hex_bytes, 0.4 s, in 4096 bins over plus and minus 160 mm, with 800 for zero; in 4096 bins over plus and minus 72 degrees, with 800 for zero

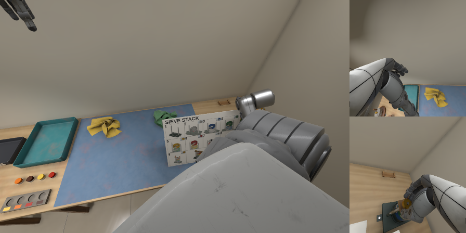R 420 600 509, 1 100 -1, 49 1 87, 29, tips 15 28 134, 25 74 135, 7 73 135, -12 74 132. L -395 114 427, 0 100 0, 69 0 -73, 104, tips 9 10 133, 25 -112 135, 6 -113 135, -11 -113 131. Base. Head -43 52. Camera 783, 0 79 62, 100 0 0

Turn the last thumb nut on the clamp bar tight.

7F4809800806804335B6980080080080080080080080080080080080080180A7FC800800800000800800800800800800800800800800800800800800800800800
